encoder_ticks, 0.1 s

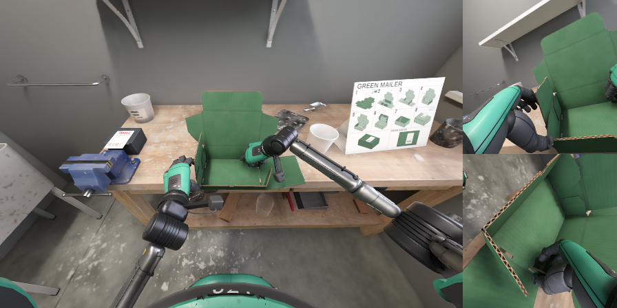R joints 42 36 -51 101 44 -68 -42, 517 -116 24, 41 -34 -85, 20 94 -28, 18, tips 15 40 123, 23 52 120, 3 95 124, -12 88 122, -27 70 109. L joints -21 15 -26 140 -43 -53 60, 403 117 100, 61 -12 -79, -78 -31 -55, 60, tips 14 -9 125, 21 -85 126, 4 -84 125, -12 -85 121, -28 -87 109. Torso joints 325. Base. Head 0 43. Camera 100 0 504, 70 0 -71, 0 -100 0
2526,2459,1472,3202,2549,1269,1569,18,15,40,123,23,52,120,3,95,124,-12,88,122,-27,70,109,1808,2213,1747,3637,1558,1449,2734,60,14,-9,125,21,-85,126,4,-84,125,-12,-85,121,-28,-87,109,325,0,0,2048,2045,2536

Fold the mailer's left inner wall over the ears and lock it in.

2533,2445,1457,3164,2550,1259,1553,3,18,62,113,20,39,113,9,99,126,-12,88,122,-27,70,109,1804,2231,1726,3590,1439,1529,2788,59,15,-11,125,22,-84,126,4,-84,125,-12,-85,121,-28,-87,109,324,0,0,2048,2045,2535
